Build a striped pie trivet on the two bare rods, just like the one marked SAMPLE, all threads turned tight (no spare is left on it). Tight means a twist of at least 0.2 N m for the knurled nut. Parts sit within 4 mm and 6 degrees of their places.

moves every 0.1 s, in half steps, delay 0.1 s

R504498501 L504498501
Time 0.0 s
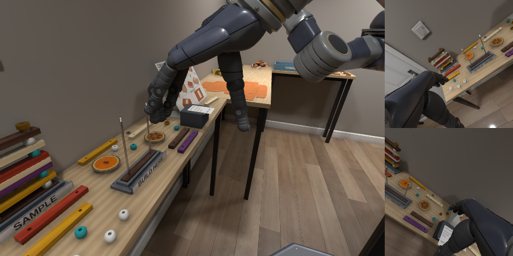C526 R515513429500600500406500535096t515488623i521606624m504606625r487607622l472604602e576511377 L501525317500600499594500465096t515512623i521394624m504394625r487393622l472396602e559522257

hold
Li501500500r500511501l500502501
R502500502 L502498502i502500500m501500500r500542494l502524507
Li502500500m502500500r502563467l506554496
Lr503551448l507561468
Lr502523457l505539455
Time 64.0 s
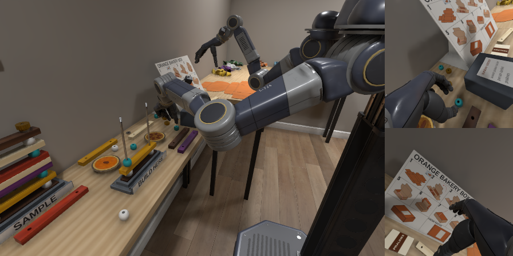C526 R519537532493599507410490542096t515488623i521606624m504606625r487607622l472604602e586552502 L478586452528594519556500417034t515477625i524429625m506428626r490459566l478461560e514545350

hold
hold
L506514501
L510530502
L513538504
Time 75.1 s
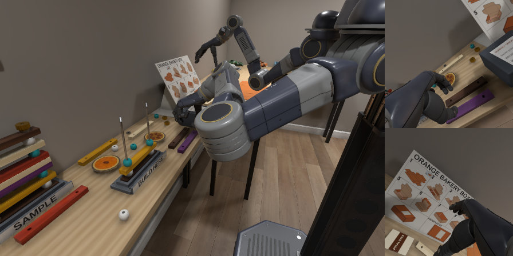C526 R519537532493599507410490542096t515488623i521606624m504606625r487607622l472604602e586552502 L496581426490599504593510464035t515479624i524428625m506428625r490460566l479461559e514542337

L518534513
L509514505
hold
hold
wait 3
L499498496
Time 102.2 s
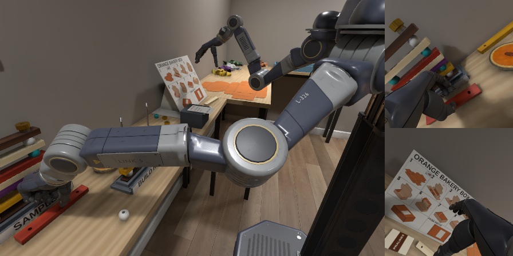C526 R519537532492599507410490542096t515488623i521606624m504606625r487607622l472604602e586552502 L417594341491599504592510461033t514481625i524432625m506433625r490460566l478461560e521542317

L499512494t500506501
Lt501492500m500496502
Lt501487499m499495502
Lm499494502
Lt500494499m499494502
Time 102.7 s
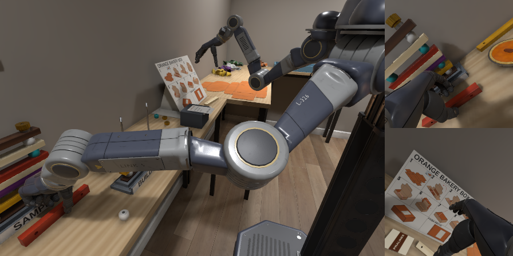C526 R519537532492599507410490542096t515488623i521606624m504606625r487607622l472604602e586552502 L416594341489599505591512461029t515477625i524432625m506435624r490460566l478461560e521542316

Lm499493502
Lm499492503
hold
Lm500491503
L503510493
L505510493m500491502
hold
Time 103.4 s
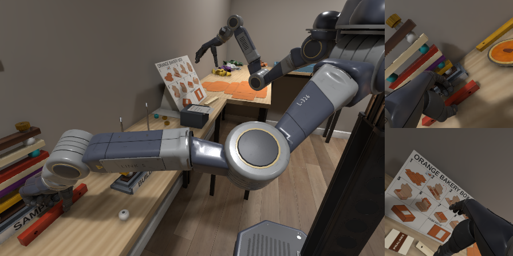C526 R519537532492599507410490542096t515488623i521606624m504606625r487607622l472604602e586552502 L417594341489599505591512461028t515475625i524432625m507433625r490460566l478461560e522543316

Lm499492502
hold
hold
L503506491499496496500m499493501
L506504487499492496500
L508502485500490498500m499495501
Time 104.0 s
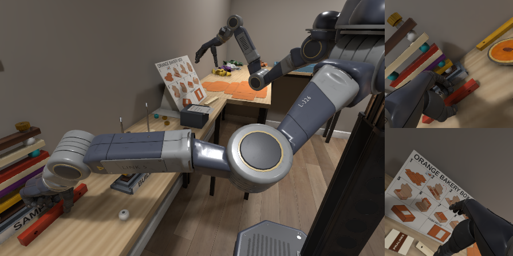C526 R519537532493599507410490542096t515488623i521606624m504606625r487607622l472604602e586552502 L417595339490599504592511463030t515475625i524432625m506429626r490460566l478461560e523543315

L508500487500490498500e506494487
L510494488m500499500
L513486492500496500500m501504499
L517484493m501505499
L519486493m500505499
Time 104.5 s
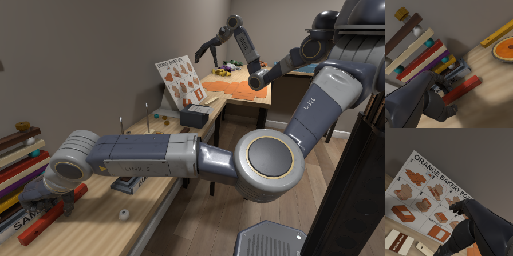C526 R519537532493599507410490542096t515488623i521606624m504606625r487607622l472604602e586552502 L420593337490599503594511468030t515475625i524431625m506429626r490460566l478461560e526543310

L519490493
L519492493
L516492496
L512486496
L504478501
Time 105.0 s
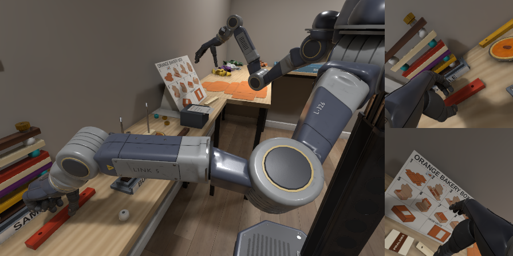C526 R519537532493599507410490542096t515488623i521606624m504606625r487607622l472604602e586552502 L424591335490599503594511468028t515475625i524431625m506432625r490460566l478461560e529544306

L497474505
L493474507
L495480505
L498488502
hold
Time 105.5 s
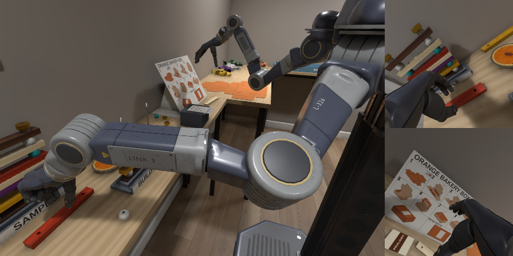C526 R519537532493599507410490542096t515488623i521606624m504606625r487607622l472604602e586552502 L422586336490599503594510468028t515475625i524431625m506432625r490460566l478461560e527541307

hold
L501506508497502496500t500503500i500497500m500496500
L500516516497502490500t500504500i500496500
L498524516496500488500
L498528512496500488500
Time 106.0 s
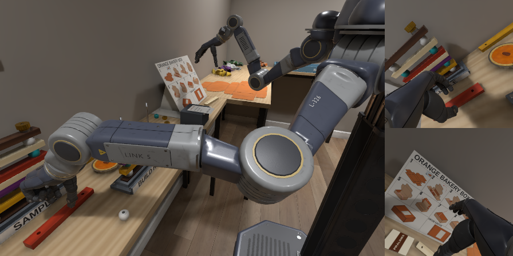C526 R519537532493599507410490542096t515488623i521606624m504606625r487607622l472604602e586552502 L422589338496600502594504468035t515478625i524428626m506428625r490460566l478461560e524540310

L501530506497500492500
L502528502497500496500
L504522499
L502514500
hold
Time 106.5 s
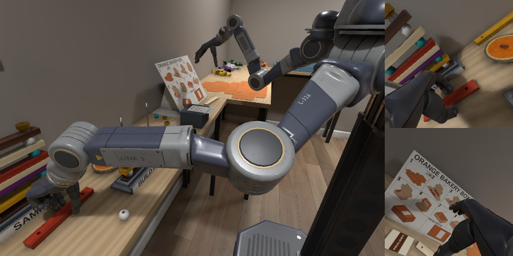C526 R519537532493599507410490542096t515488623i521606624m504606625r487607622l472604602e586552502 L422596339500600500595500467036t515479625i524427626m506428625r490460566l478461560e522541314

hold
hold
Lt500489500i500509500m500509500
Lt500486500i500513500m500512500
Lt500490500i500510500m500509500
Lt501490497i499504498m500504498r500500499l501500499
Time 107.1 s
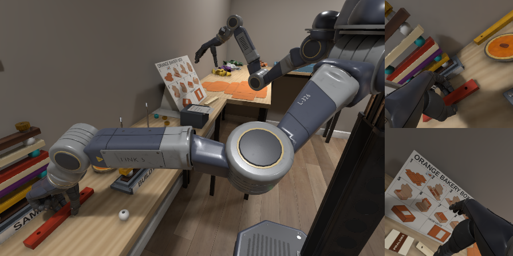C526 R519537532493599507410490542096t515488623i521606624m504606625r487607622l472604602e586552502 L422596339500600500595500467021t515472625i524436626m506436626r490460566l478461560e522541314

Lt502477491i498508496m500508495r500500497l501500497
Lt504465484i497514494m500514492
L504488501t504466484i497517494m499516492r500500497l501500497
L507470503t504467485i498519493m499518492r500500497l501499498e497484490
L510444513l501499498
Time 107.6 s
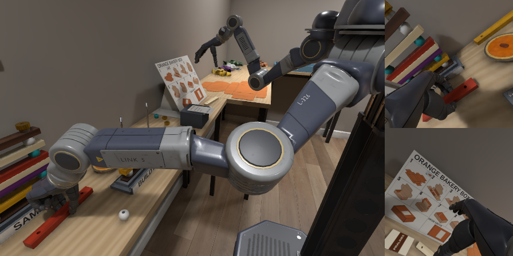C526 R518537532493599507410490542096t515488623i521606624m504606625r487607622l472604602e586552502 L422595339500600500595500467018t516468624i523435625m506435625r490460563l479461556e523540312

L518420528r500500497l500500498
L528408540l500500498
L532408550i496518494r500499497l500500498
L535412557502502500500e492464489
L536414561r500499498l500499498
